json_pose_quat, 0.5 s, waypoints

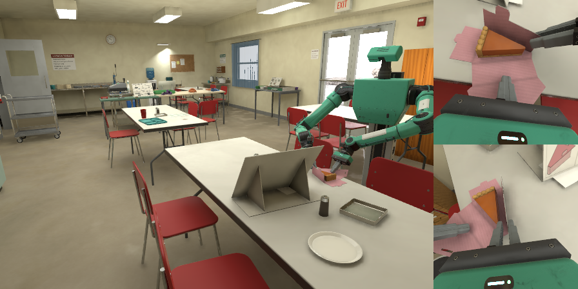R 706 -160 796, 45 55 -71, 77 -64 -1, 13. L 630 -69 767, 65 -25 -72, -36 -93 1, 0. Base. Camera 2226 510 1394, -69 -67 -27, -69 72 -2
{"right": {"position": [0.706, -0.160, 0.796], "rotation": [0.165, -0.837, -0.391, -0.345], "gripper": 0.013}, "left": {"position": [0.630, -0.069, 0.767], "rotation": [0.070, 0.912, -0.167, 0.369], "gripper": 0.000}, "base": [0.000, 0.000, 0.000]}

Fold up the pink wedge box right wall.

{"right": {"position": [0.706, -0.159, 0.773], "rotation": [0.162, -0.838, -0.392, -0.343]}, "left": {"position": [0.631, -0.069, 0.759], "rotation": [0.070, 0.913, -0.167, 0.365]}}
